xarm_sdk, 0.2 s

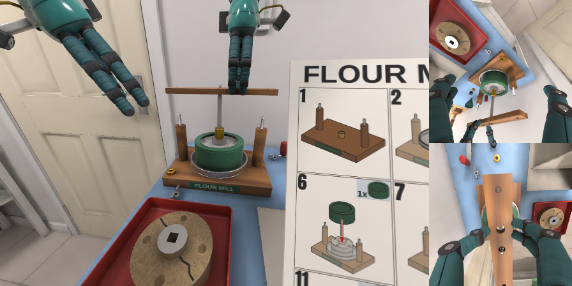R 522 -160 1052, -1 2 -100, -92 39 2, 33, tips 0 -25 145, 12 25 146, -12 25 146. L 488 62 1037, 16 -40 -90, 93 37 0, 126, tips 0 82 141, 12 -81 142, -12 -81 142. Base. Head -14 24. Camera 197 -23 1067, 88 -23 -41, -25 -97 0
right.set_servo_cartesian([521.8, -160.5, 1051.7, 179.0, 0.9, -113.0])
right.set_gripper_position(224)
right.move_thumb(0.0, -25.2, 144.5)
right.move_index(11.5, 25.1, 146.2)
right.move_middle(-11.5, 25.2, 146.2)
left.set_servo_cartesian([488.2, 62.3, 1036.9, -180.0, 25.4, 111.9])
left.set_gripper_position(850)
left.move_thumb(0.0, 82.3, 141.0)
left.move_index(11.5, -81.2, 142.3)
left.move_middle(-11.5, -81.0, 141.9)
base.move(0.0, 0.0, 0.0)
head.move(-14.4, 24.1)

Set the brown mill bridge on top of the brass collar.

right.set_servo_cartesian([522.0, -160.3, 1043.6, 179.0, 1.0, -113.1])
right.set_gripper_position(124)
right.move_thumb(0.0, 7.2, 128.9)
right.move_index(11.5, -2.3, 135.8)
right.move_middle(-11.5, -2.7, 135.2)
left.set_servo_cartesian([488.1, 62.3, 1036.7, -180.0, 25.4, 111.9])
left.move_thumb(0.0, 82.2, 141.1)
left.move_index(11.5, -81.0, 142.6)
left.move_middle(-11.5, -81.1, 141.9)
base.move(0.1, -0.1, 0.0)
